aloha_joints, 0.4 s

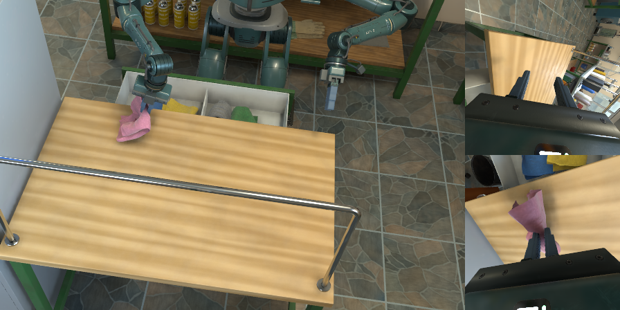R joints 87 34 -88 70 76 -98 35, 573 -283 900, 0 -25 -97, 0 97 -25, 10. L joints 65 74 -67 126 44 -63 -31, 509 300 957, 76 -1 -65, 65 -1 76, 49. Torso joints 339. Base. Camera 1728 38 2210, -61 -1 -79, -11 99 7
[1.137, 1.293, -1.166, 2.207, 0.761, -1.103, -0.542, 0.45, 1.525, 0.601, -1.531, 1.221, 1.318, -1.719, 0.604, 0.09, 0.339, 0.000, 0.000, 0.000]

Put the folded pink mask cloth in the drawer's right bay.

[1.136, 1.293, -1.166, 2.207, 0.761, -1.103, -0.542, 0.45, 1.497, 0.544, -1.538, 1.197, 1.296, -1.706, 0.641, 0.05, 0.339, 0.000, 0.000, 0.000]
